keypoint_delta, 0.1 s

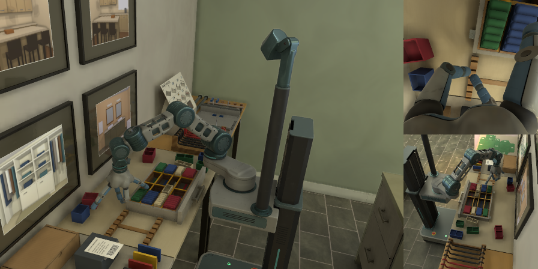R -287 876 1213, -2 99 11, 61 10 -78, 4, tips 0 -13 156, 123 0 139, 0 10 154, -123 0 139. Base. Camera 1749, 3 41 91, 100 -7 0

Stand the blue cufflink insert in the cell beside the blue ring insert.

R451501484489498499488498511t500499500i501500500m500501501r499500500 B500500500
